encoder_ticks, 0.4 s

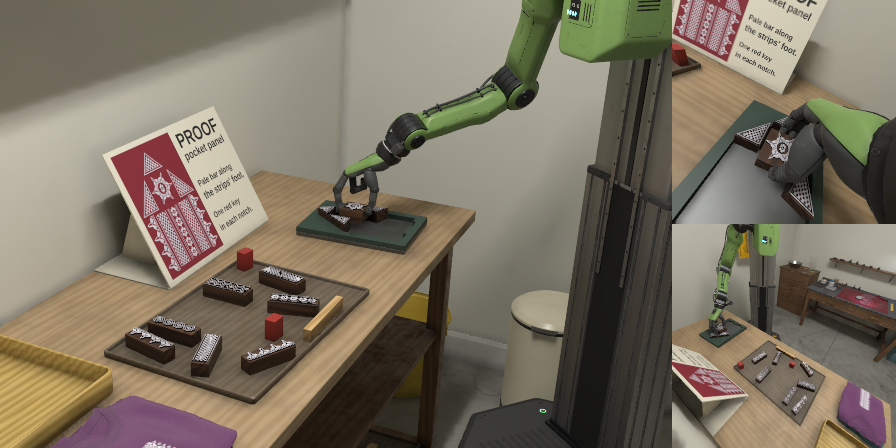R joints -12 26 89 -45 62, 419 -366 54, 16 15 -98, 70 -71 1, 52, tips 15 13 124, 24 80 125, 6 81 126, -10 43 56. Torso joints 872. Base. Camera 1328 1447 854, -40 -83 -39, -91 42 3
1908,2341,3063,1542,2758,52,15,13,124,24,80,125,6,81,126,-10,43,56,872,0,0,2048

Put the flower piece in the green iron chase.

1920,2328,3023,1571,2749,38,16,34,121,24,69,124,6,71,124,-10,43,56,873,0,0,2048
